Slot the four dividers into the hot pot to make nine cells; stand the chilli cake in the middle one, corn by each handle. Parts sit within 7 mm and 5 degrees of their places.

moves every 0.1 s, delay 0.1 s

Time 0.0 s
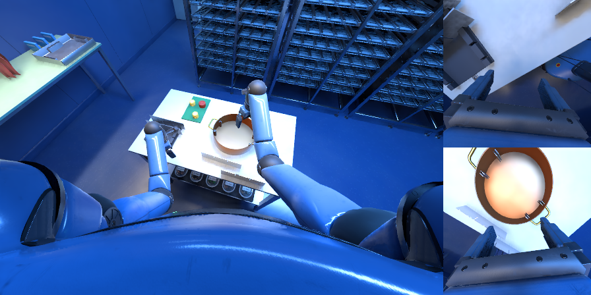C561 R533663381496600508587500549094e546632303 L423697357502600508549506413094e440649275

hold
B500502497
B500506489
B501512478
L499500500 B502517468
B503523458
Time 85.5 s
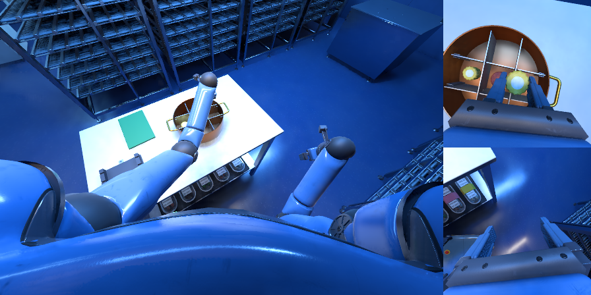C561 R606657329522591536595471514094e560652254 L477656411481590538590500544044e466624314

L516512502500502500500
L506507500
L500504500
hold
hold
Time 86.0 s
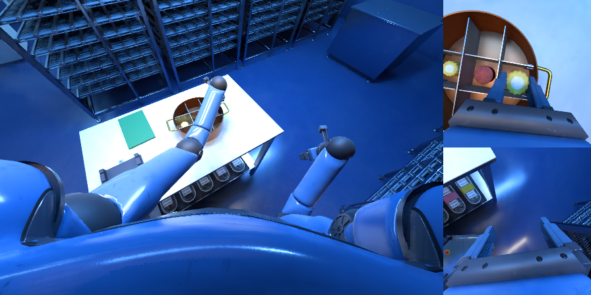C561 R606657329522591536595471514094e560652254 L486662412483590539591500541044e469622315

hold
L501505498
L501511498500501501500
L500516498
L500518499501500500500
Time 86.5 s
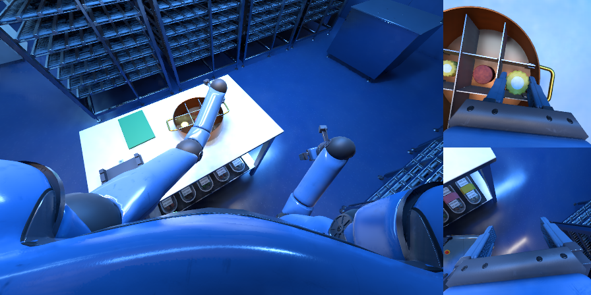C561 R606657329522591536595471514094e560652254 L486665412482590539592501540044e469622314

L500520500
L500521500
L500521500
L500521500
L500520500
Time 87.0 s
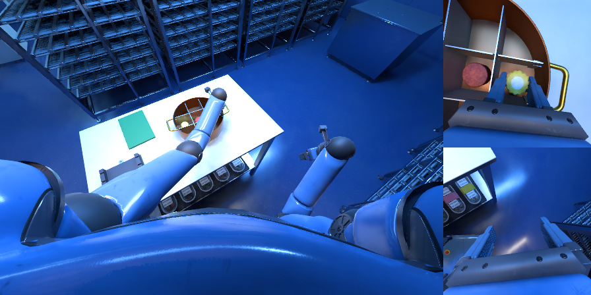C561 R606657329522591536595471514094e560652254 L486677412482590540591500540044e469624313

L500518499
L500513499
L500509500
L500504500
hold
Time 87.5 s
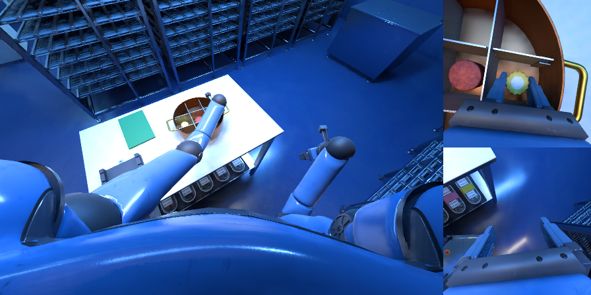C561 R606657329522591536595471514094e560652254 L486684412482590540592500540044e469623314

hold
L500502500499500500514
L500502500499500500508
L500501499500500500500
hold
L500501500
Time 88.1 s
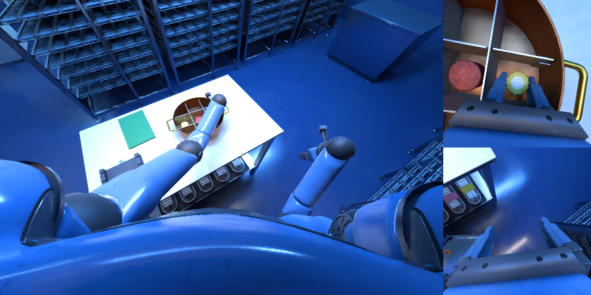C561 R606657329522591536595471514094e560652254 L486684412482590540592500540049e469623314

hold
L500492500
L500480500
L500467500
L499457500
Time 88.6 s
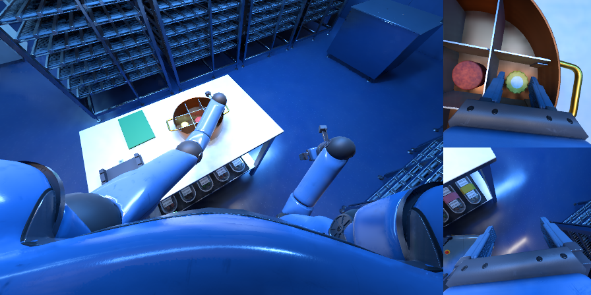C561 R606657329522591536595471514094e560652254 L486681412482590540592500540052e469623313

L495454496500499499500
L488457488500498498500
L478468479501496497510
L469480472501494496500
L463490467501494496516
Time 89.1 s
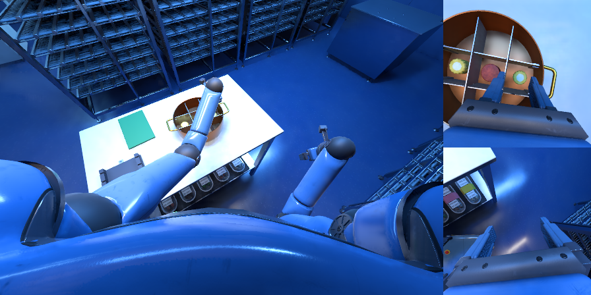C561 R606657329522591536595471514094e560652254 L481659407484590540590497543052e466628310

L461495465501494495500
L462498465501493495509
L463499466501493495500
L463499466501493495506
L464499466501494495500
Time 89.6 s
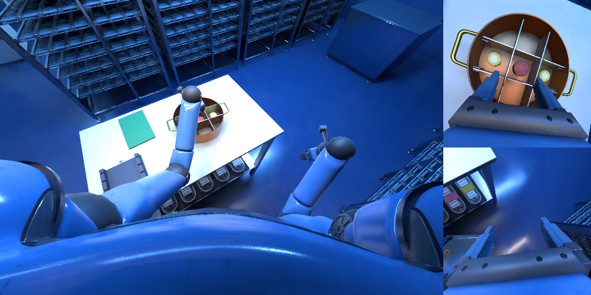C561 R606657329522591536595471514094e560652254 L461655388488590541584487553074e455641295

L465498466500494495505
L465498467500494495500
L465499468500494496506
L466499469500494496500
L471498473500494496500
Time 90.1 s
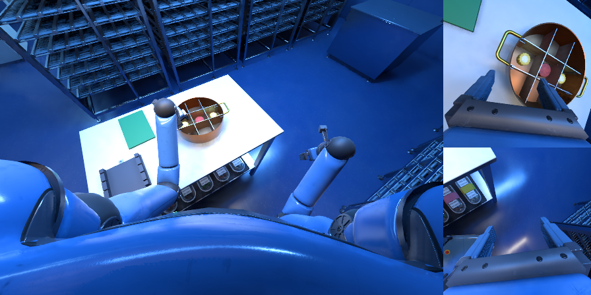C561 R606657329522591536595471514094e560652254 L442654370492591542576479562091e446648281

L476499478500495497500
L483499484500497498504
L490500491
L495500496500499499500
hold
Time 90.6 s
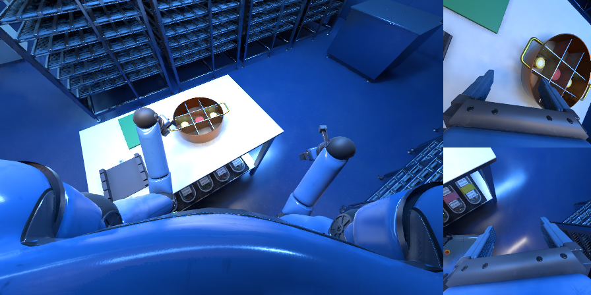C561 R606657329522591536595471514094e560652254 L430653360494591542570474567094e443650274

hold
hold
hold
hold
hold
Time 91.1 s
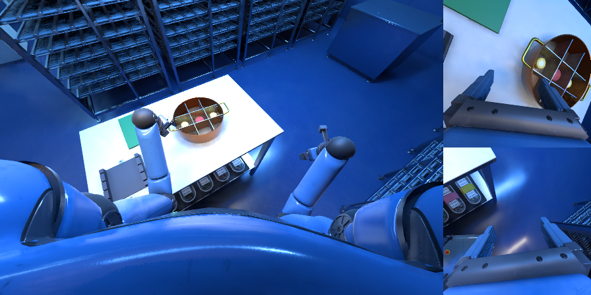C561 R606657329522591536595471514094e560652254 L430653359494591542569474567094e443650273

hold
hold
hold
hold
hold
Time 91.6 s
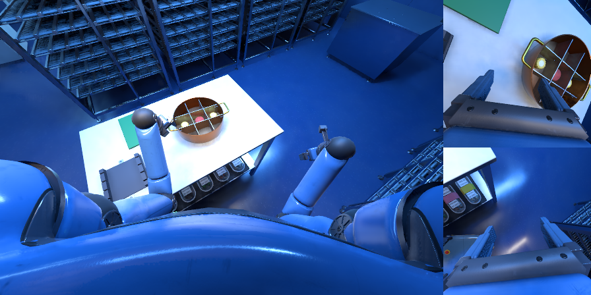C561 R606657329522591536595471514094e560652254 L430653359494591542569474567094e443650273

done
